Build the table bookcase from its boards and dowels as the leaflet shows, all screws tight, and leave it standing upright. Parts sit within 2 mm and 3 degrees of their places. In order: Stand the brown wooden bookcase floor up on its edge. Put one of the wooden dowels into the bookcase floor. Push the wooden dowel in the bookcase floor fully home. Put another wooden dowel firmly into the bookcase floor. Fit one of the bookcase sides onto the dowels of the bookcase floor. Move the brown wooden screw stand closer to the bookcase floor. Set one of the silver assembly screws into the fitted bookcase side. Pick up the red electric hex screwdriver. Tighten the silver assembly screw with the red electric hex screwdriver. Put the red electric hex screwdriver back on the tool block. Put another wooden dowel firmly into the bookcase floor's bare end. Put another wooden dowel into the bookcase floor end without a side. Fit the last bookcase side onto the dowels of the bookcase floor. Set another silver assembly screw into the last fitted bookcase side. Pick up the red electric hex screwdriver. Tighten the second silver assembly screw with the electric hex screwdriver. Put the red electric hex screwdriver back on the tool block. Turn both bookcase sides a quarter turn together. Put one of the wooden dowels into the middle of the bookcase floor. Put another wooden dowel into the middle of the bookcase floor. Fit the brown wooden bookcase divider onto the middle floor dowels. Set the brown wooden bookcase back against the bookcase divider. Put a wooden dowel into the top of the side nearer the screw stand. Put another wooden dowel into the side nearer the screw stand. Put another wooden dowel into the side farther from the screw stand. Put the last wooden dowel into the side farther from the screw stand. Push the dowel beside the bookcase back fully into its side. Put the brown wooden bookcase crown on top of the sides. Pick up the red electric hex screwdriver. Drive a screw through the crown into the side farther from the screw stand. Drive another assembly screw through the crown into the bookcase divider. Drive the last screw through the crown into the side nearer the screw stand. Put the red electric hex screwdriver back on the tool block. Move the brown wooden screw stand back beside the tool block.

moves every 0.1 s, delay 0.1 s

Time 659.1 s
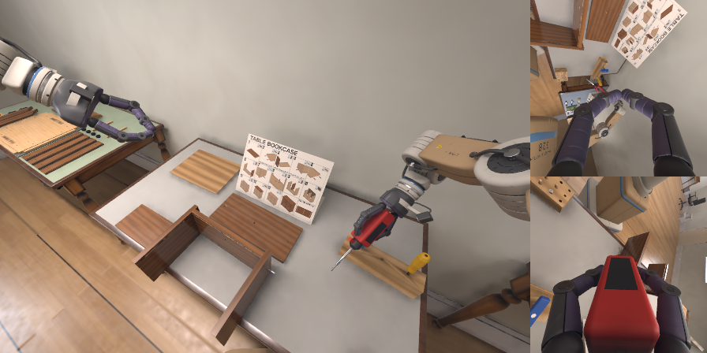C545 R564625322434562458428431512035t500476645i500527646e593552300 L436563350571567521504466594000t500512645i500497645e381531283 E500544

R478486490488513508500e515504494 Lt500494497i500508495
R478487490488513509500e517508492 Lt500492497i500512494
R478487490488513509500e520512489 Lt500495498i500507497
R478486489488513508500e524516485 Lt500501501i500499501
R478486489489512508500e526521480
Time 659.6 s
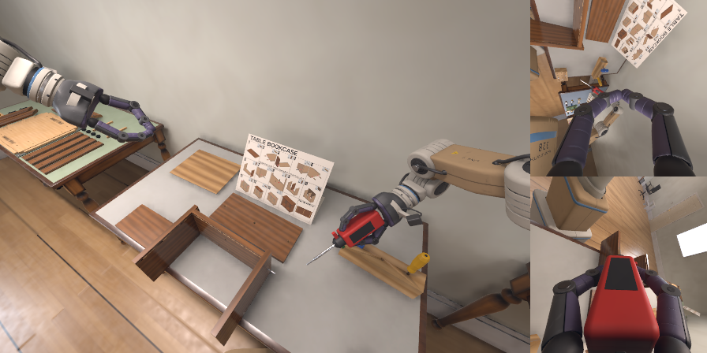C545 R552619319416542464446429544035t500476645i500527646e604557294 L436563350571567521504466594000t500511644i500498644e381531283 E500544

R478486489489513508500e529528474 Lt500501500
R478486490488513508500e526530469 Lt500498499i500502499
R478485490488513508500e521531468 Lt500494497i500508495
R477485490488513508500e514533467 Lt500492497i500512494
R478486491489514508500e510533466 Lt500495498i500507497
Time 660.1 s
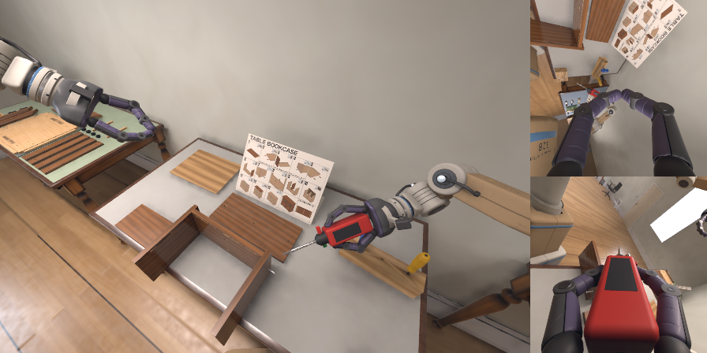C545 R539612315405523477468435569035t500476645i500527646e617573277 L435563350571567521504466594000t500511644i500498644e381530283 E500544

R478486491489514509500 Lt500501501i500499501
R478486491488514509500 Lt500501500
R478486491488513508500 Lt500501500
R479487491489513508500 Lt500498499i500502499
R483489493492511507500 Lt500494497i500508495
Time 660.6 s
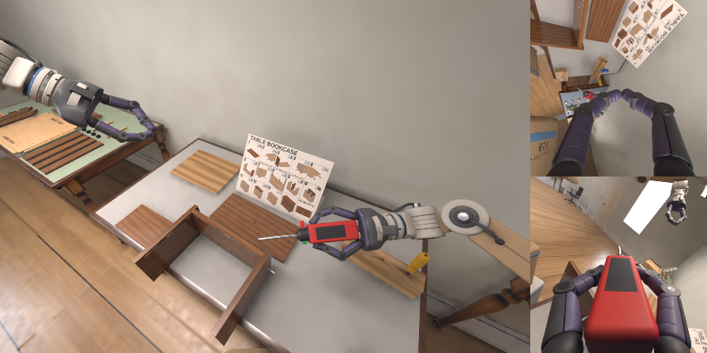C545 R527605312400507498495450587035t500476645i500527646e619588259 L436564350571567521504466594000t500512645i500497645e381530283 E500544

R487491495494508505500 Lt500492497i500512494
R492493496496505503500 Lt500495498i500507496
R496496498498502502500 Lt500501501i500499501
hold
Lt500501500
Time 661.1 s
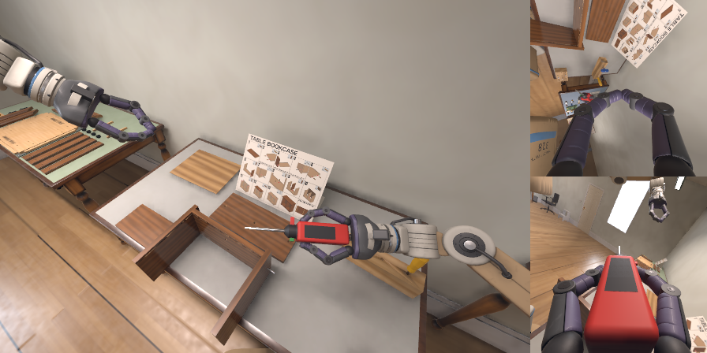C545 R523602310400500508507458591035t500476645i500527646e617593254 L436564350571567521504466594000t500512645i500497645e381530284 E500544

Lt500498499i500503499
Lt500494497i500509495
Lt500492497i500512494
R501499498 Lt500495498i500507496
Lt500501501i500499501
R501499499 Li500498501
Lt500501500
Lt500498499i500502499
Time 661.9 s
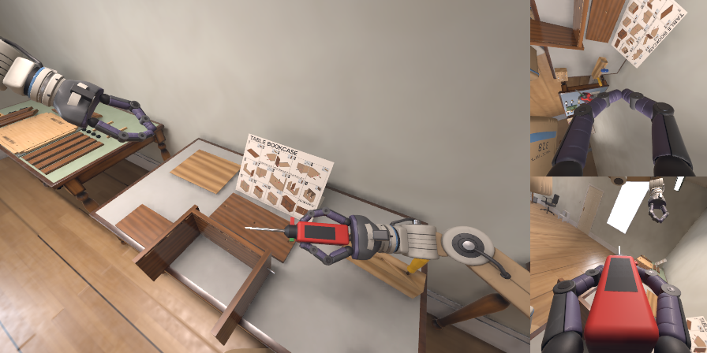C545 R523602310400500508507458591035t500476645i500527646e617593253 L436564350571567521504466594000t500512645i500497645e381530284 E500544

Lt500494497i500509495 B500501499
Lt500492496i500512493 B502505489
Lt500495498i500507496 B505514471
Lt500501501i500499501 B507521456
B508525449
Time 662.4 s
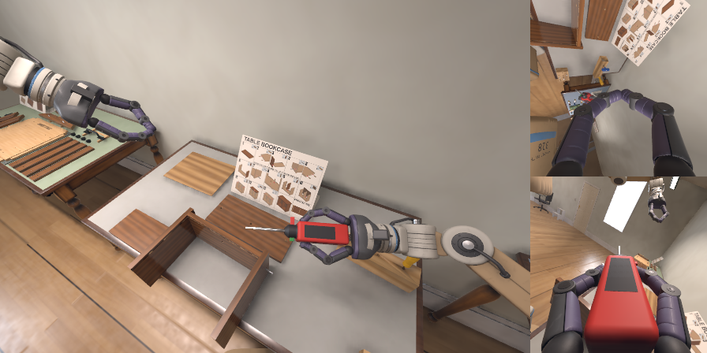C545 R522602311400500507507458590035t500476645i500527646e616593254 L435563351571567521504466594000t500511644i500498644e380530284 E500544

Lt500501500 B508523453
Lt500498499i500503499 B506516466
Lt500494497i500509495 B503508484
Lt500492497i500512494
Lt500496498i500506497 B500501498
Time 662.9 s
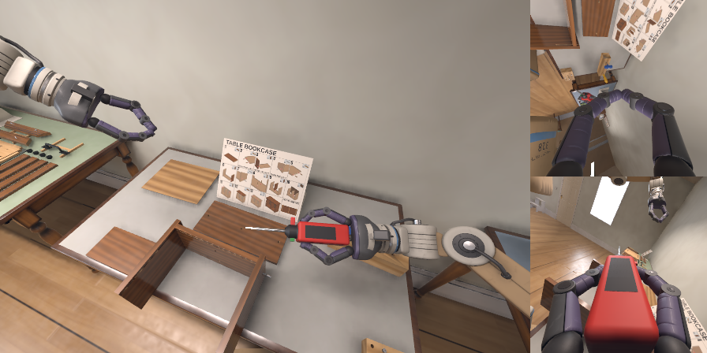C545 R523602310400500508507458590035t500476645i500527646e618593253 L436563350571567521504466594000t500511644i500499644e382530283 E500544

Lt500501501i500499501 B500502496
B501503494
Lt500501500i500499500 B501503493
Lt500498499i500503498 B501504491
Lt500493497i500509495 B502505490
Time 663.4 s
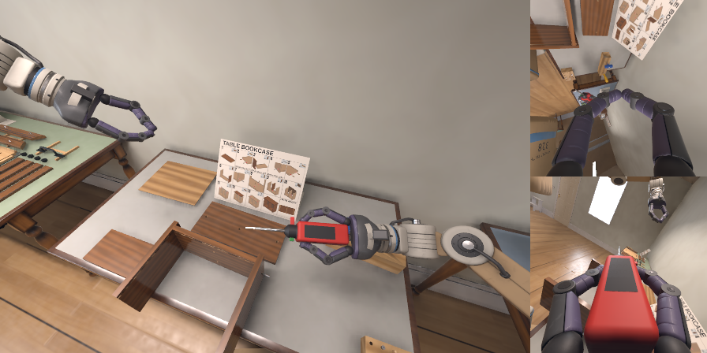C545 R523602310400500507507458591035t500476645i500527646e617593253 L436564350571567521504466594000t500512645i500497645e381530283 E500544

Lt500491496i500511494 B502506488
Lt500496498i500506497 B502507487
Lt500501501i500499501 B502507486
B503507485
Lt500501500 B503508484
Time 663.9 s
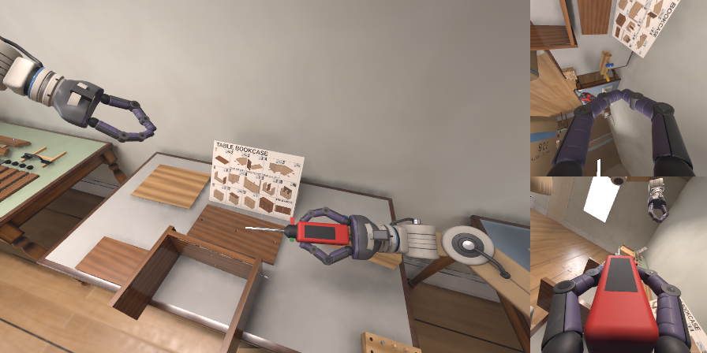C545 R523602310400500508507458590035t500476645i500527646e617593254 L436564350571567521504466594000t500512645i500497645e381530284 E500544

Lt500498498i500503498 B502509483
Lt500493497i500509495 B502509482
Lt500492497i500512494 B503508482
Lt500496499i500506498 B503508483
Lt500501501i500499501 B503509482
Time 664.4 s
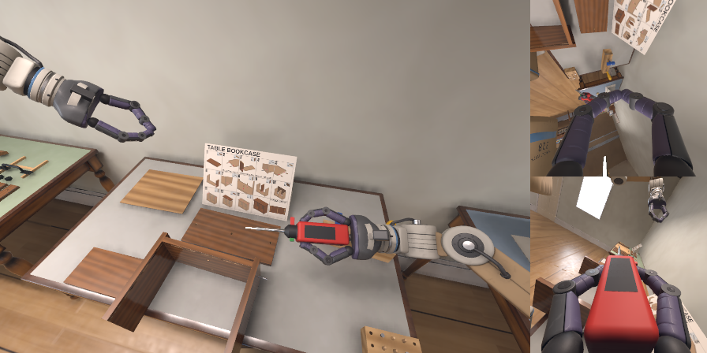C545 R523602310400500508507458590035t500476645i500527646e617593254 L436564350571567521504466594000t500511644i500498644e381530284 E500544

B503509482
Lt500501500i500499500 B503509483
Lt500498499i500503498 B503508484
Lt500493497i500509495 B502508484
Lt500492496i500512494 B502508484
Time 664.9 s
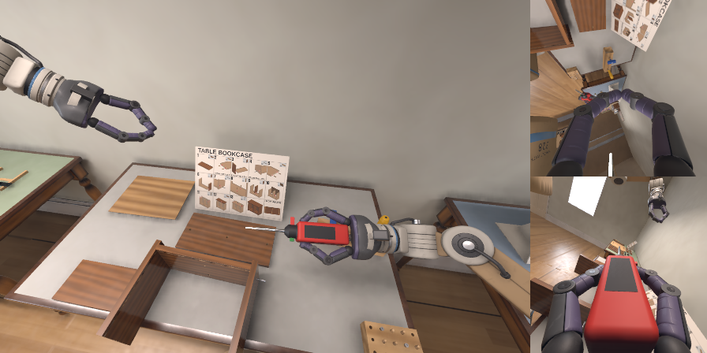C545 R523602310400500508507458591035t500476645i500527646e617593253 L436564350571567521504466594000t500511644i500498644e381530283 E500544

Lt500496498i500506497 B502507485
Lt500501501i500499501 B502506487
B502505489
Lt500501500 B502505490
Lt500498498i500503498 B501505491
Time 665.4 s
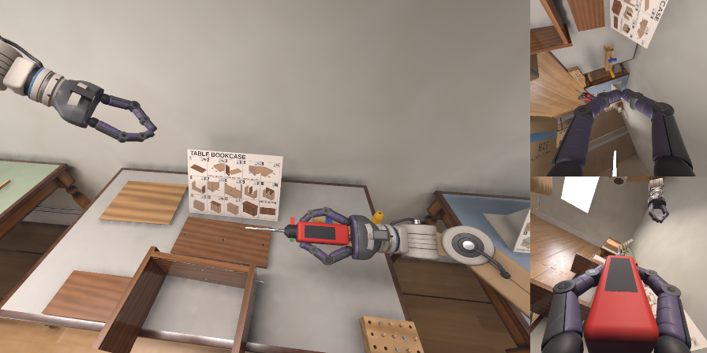C545 R523602310400500508507458591035t500476645i500527646e617593253 L436564350571567521504466594000t500512645i500497645e381530284 E500544

Lt500493497i500509495 B501504492
Lt500492497i500511494 B501503494
Lt500496498i500506497 B501502496
Lt500501501i500499501
B500500499
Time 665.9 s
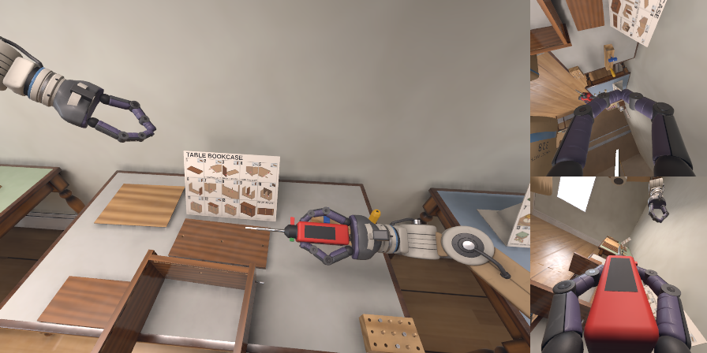C545 R523602310400500508507458590035t500476645i500527646e617593253 L436564350571567521504466594000t500511644i500498644e381530284 E500544

Lt500501500 B500501498
Lt500499499i500501499 B500502497
Lt500495498i500507496 B501502496
Lt500492497i500512494 B501502494
Lt500493497i500509495 B501503493
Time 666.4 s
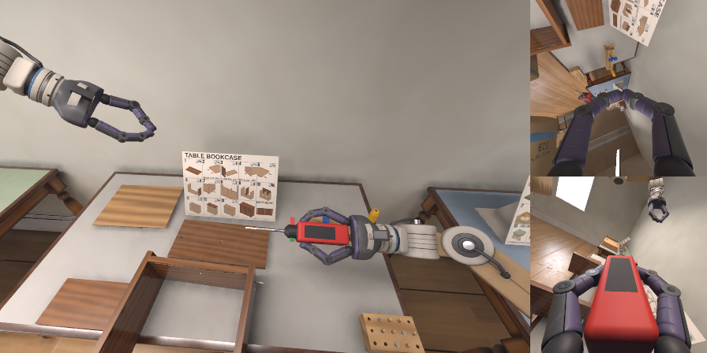C545 R523602310400500508507458590035t500476645i500527646e617593253 L436564350571567521504466594000t500511644i500498644e381530284 E500544

Lt500501501i500499501 B501504493
B501504492
Lt500501500 B501504492
Lt500499499i500501499 B501504492
Lt500495497i500508496 B501504493
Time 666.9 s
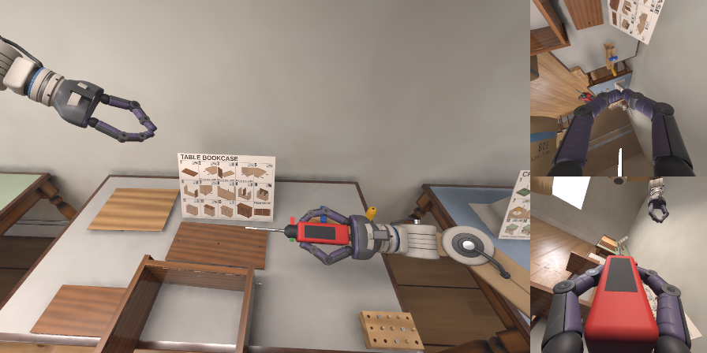C545 R523602310400500508507458590035t500476645i500527646e617593253 L436564350571567521504466594000t500512645i500497645e381530284 E500544

Lt500492496i500512493 B501503494
Lt500494497i500509495 B501502495
Lt500501501i500499501 B501502497
hold
Li500499501
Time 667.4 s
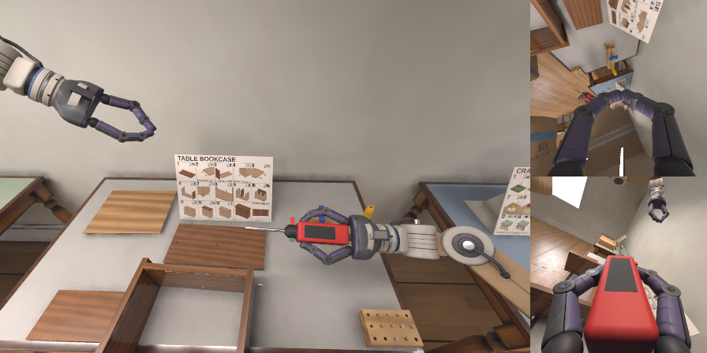C545 R523602310400500508507458590035t500476645i500527646e617593253 L436564350571567521504466594000t500512645i500497645e381530283 E500544

hold
Lt500495498i500507497
Lt500491496i500512493
Lt500492497i500510494
Lt500501500i500499500
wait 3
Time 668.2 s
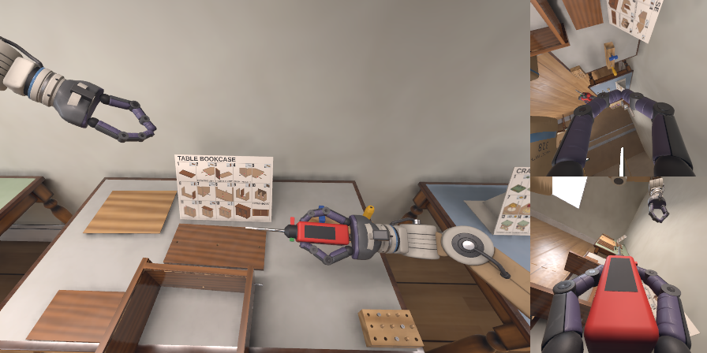C545 R523602310400500508507458590035t500476645i500527646e617593253 L436564350571567521504466594000t500512644i500497645e381530284 E500544

Lt500495498i500507497
R500502499e498504502 L501502498t500491497i500512494e503503502
R500507499e498511502 L501508498t500492497i500510495e503509502
R500513498e498517502 L501514498t500500501i500499500e503514502
R501518498e498521502 L500518498t500501500e502519502
R501523498e497523502 L500523498t500501500e502523502
R500525499e496523502 L501526498e501525501
